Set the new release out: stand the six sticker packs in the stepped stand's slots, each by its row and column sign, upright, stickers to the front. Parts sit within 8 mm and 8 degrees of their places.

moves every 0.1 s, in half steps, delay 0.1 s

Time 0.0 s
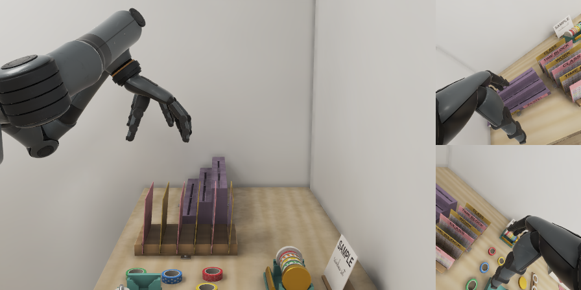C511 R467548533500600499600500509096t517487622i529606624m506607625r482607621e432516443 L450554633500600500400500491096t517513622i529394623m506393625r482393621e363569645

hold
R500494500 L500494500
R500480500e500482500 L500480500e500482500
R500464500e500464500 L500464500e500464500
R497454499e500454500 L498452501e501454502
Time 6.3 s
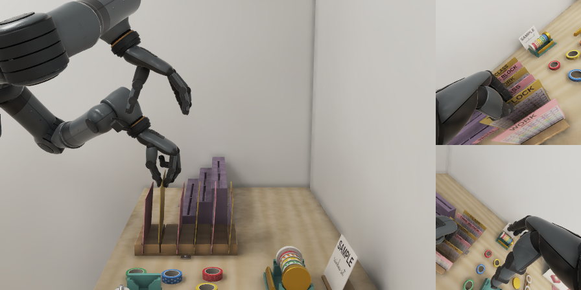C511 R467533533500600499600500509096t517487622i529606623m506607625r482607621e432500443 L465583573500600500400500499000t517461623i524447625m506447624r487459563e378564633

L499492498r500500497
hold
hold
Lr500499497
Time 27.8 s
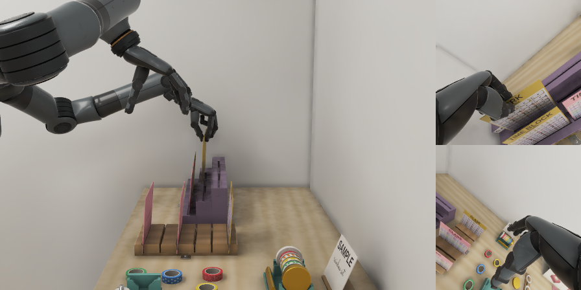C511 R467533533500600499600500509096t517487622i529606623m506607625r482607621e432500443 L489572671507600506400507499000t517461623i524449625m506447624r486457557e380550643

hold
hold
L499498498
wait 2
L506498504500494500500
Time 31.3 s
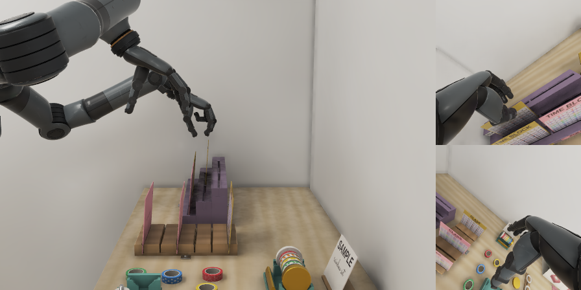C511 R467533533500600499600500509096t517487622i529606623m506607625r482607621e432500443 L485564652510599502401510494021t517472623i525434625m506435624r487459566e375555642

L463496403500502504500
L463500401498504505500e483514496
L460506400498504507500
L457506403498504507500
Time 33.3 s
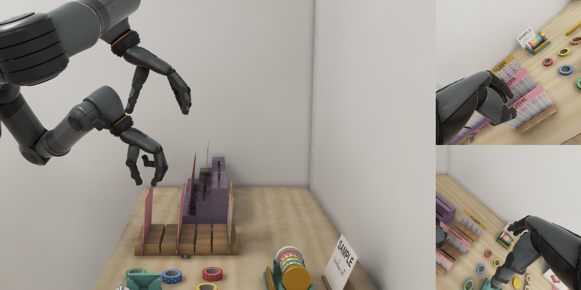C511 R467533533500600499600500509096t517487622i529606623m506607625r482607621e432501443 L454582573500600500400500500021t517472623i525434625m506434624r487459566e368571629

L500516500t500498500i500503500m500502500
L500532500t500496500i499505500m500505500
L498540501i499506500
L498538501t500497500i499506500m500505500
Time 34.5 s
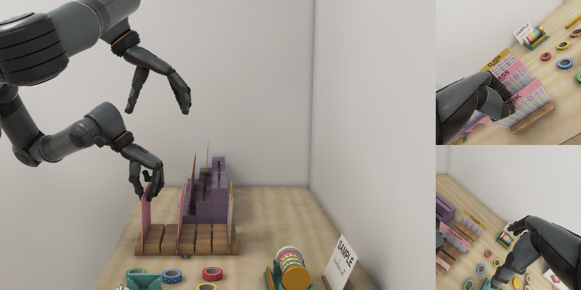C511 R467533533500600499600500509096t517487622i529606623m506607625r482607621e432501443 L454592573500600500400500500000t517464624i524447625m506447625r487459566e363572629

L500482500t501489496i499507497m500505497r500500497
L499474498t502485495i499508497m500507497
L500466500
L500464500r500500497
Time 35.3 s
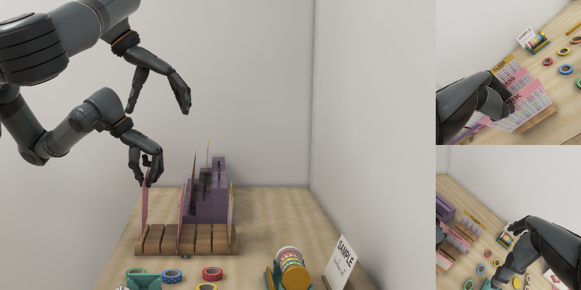C511 R467533533500600499600500509096t517487622i529606623m506607625r482607621e432501443 L454583573500600500400500500000t517462623i524449625m506449624r487459561e367571629

Lr500499497
hold
hold
Li499508496r500499499
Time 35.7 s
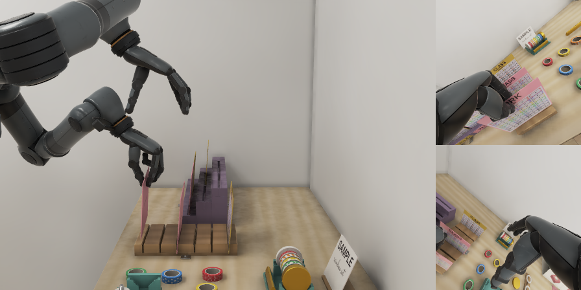C511 R467533533500600499600500509096t517487622i529606623m506607625r482607621e432501443 L454583573500600500400500500000t517462623i524449625m506449624r487458557e368571629

hold
hold
hold
L500482506
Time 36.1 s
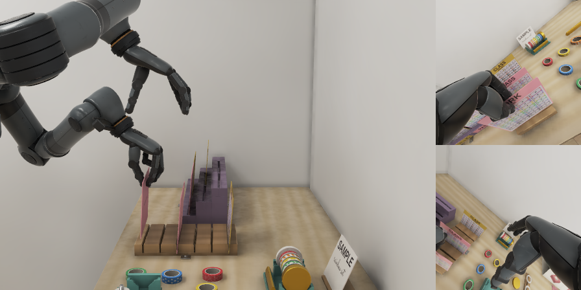C511 R467533533500600499600500509096t517487622i529606623m506607625r482607621e432501443 L454583573500600500400500500000t517462623i524449624m506449624r486458557e368571629

L504460516
L513438536
L527426554
L539426564
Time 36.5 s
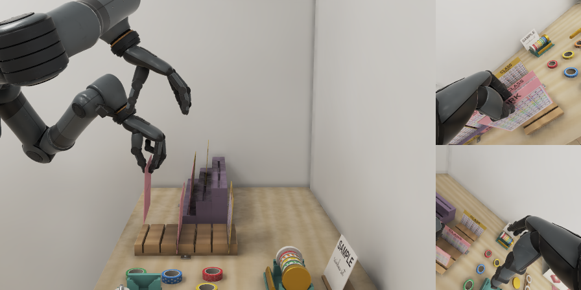C511 R466533533500600499600500509096t517487622i529606623m506607625r482607621e432501443 L456573579501600500400501500000t517462623i524449624m506449624r486458557e370570630

L548430570502500499500
L555438573503502497500
L562446573504502494500
L564456574504502494500
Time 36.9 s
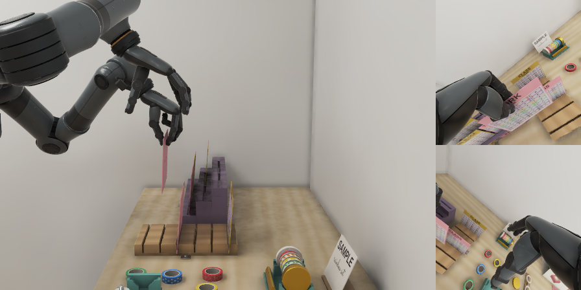C511 R467533533500600499600500509096t517487622i529606623m506607625r482607621e432501443 L467559594502600501400502501000t517462623i524449624m506449624r486458557e378564633

L567468577504502494500
L567486582504502494500
L565504582
L556532580503502497500
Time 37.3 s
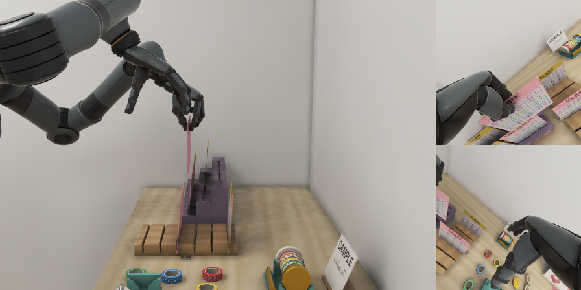C511 R467533533500600499600500509096t517487622i529606623m506607625r482607621e432501443 L482553612505600504400505502000t517462623i524449624m506449624r486458557e384557636

L543554574
L524570553
L509570531
L500554513
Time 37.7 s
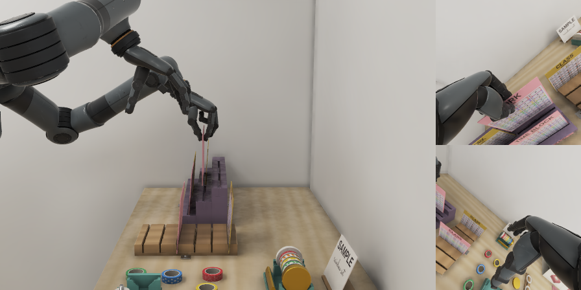C511 R467533533500600499600500509096t517487622i529606623m506607625r482607621e432501443 L490565626506600505400506503000t517462623i524449624m506449624r486458557e383557637

L499532503
L499516498
L499508498
hold
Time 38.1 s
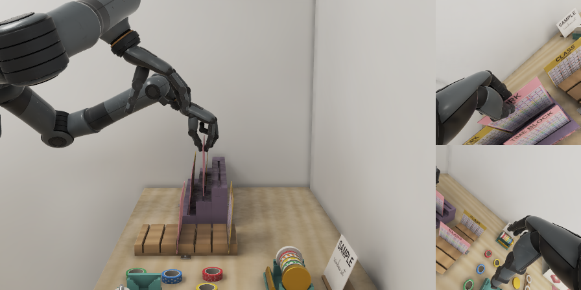C511 R467533533500600499600500509096t517487622i529606623m506607625r482607621e432501443 L490571627506600505400506503000t517462623i524449624m506449624r486458557e381560636

hold
hold
L501508502
L504518505500498500500
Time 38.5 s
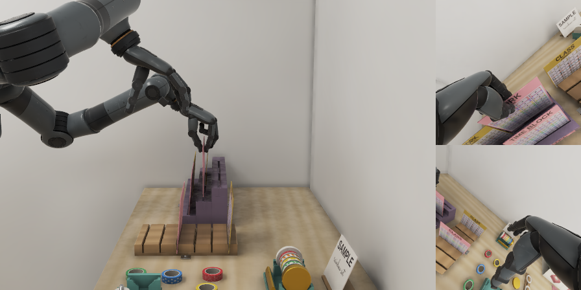C511 R467533533500600499600500509096t517487622i529606623m506607625r482607621e432501443 L490572627506600505400506503000t517462623i524449624m506449624r486458557e380560636

L503522503
L500518500
L499514496
L500512494
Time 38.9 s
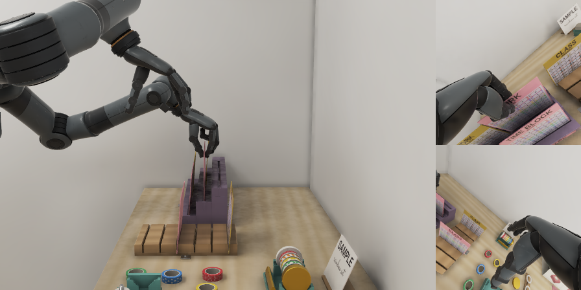C511 R467533533500600499600500509096t517487622i529606623m506607625r482607621e432501443 L490576627506600505400506502000t517462623i524449624m506449624r486458557e380561635

L502514499496500501500
L502518506492500501500
L502520510492500501500
L502520510494500500500
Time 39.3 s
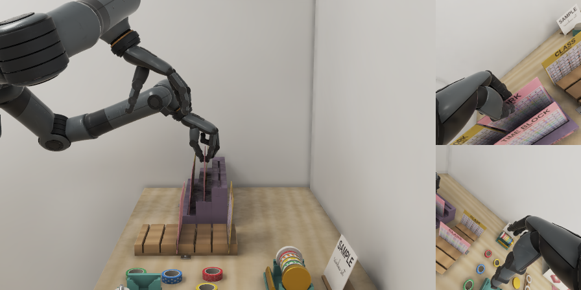C511 R467533533500600499600500509096t517487622i529606623m506607625r482607621e432501443 L491580627505600501400505502000t517462623i524449624m506449624r486458557e379562635

L500512506
hold
hold
Lt501486495i499507498m500506497
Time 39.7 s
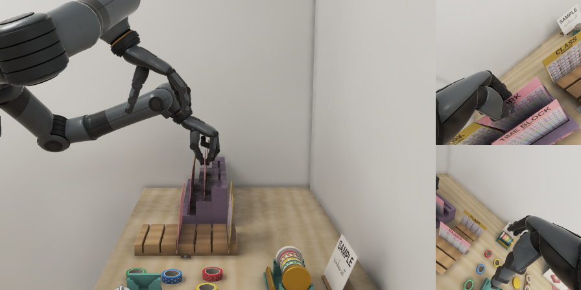C511 R466533533500600499600500509096t517487622i529606623m506607625r482607621e432501443 L491582628506600499400506502000t517462623i524449624m506449624r486458557e378562634

Lt501490497i500505499m500505498
L500502500t500497499i500502499m500502499
L500504500t500501500i500500499m500499500
Lt500501500i500498500
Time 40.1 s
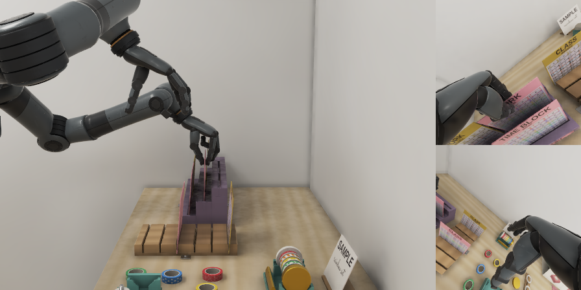C511 R466533533500600499600500509096t517487622i529606623m506607625r482607621e432501443 L491582628506600499400506502000t517463623i524448625m506449624r486458557e378562634

L500502500t500502500i500498500m500498500
L500498500t500502500i500497500m500497500
L500492500t500506500i501493500m500492500r500501502
L500476500t500508500i501489500m500489500r500501505
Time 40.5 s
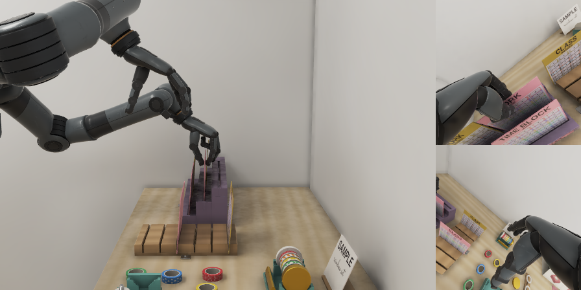C511 R467533533500600499600500509096t517487622i529606623m506607625r482607621e432501443 L491582628505600499400505502003t516465623i524446624m506446624r486458557e378563634

L499456498t500506500i501490500m500490500r500502506
L501426491t500503500r500502506
L501402485r500501505
L502394476501500502500
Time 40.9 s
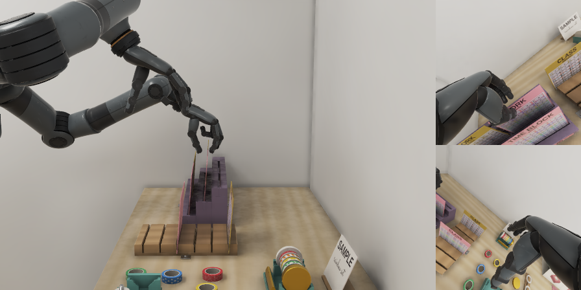C511 R467533533500600499600500509096t517487622i529606623m506607625r482607621e432501443 L491570627506600499400506502020t516472623i525435624m506435624r487460563e381560636

L504400460r500500502
L510414441501500502500
L514432422r500500501
L521466409500498504500
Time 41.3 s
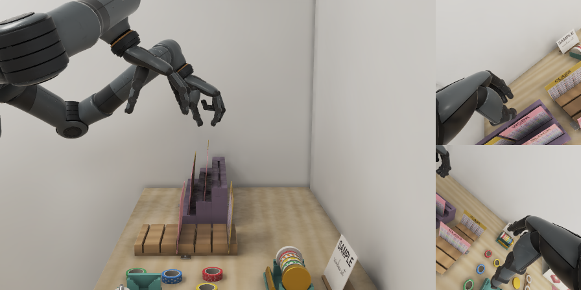C511 R466533533500600499600500509096t517487622i529606623m506607625r482607621e432501443 L492549617504600500400504502021t516472623i525435624m506435624r487460566e391552636

L527502402
L531534405501498502500
L531554411501498502500
L530568420
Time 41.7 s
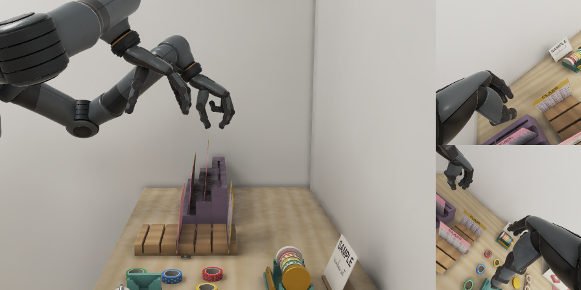C511 R467533533500600499600500509096t517487622i529606623m506607625r482607621e432501443 L498552596502600500400502500021t516472623i525435624m506435624r487460567e402551628

L528574427499500503500
L526580433
L524584438
L517580449500498500500e501518474
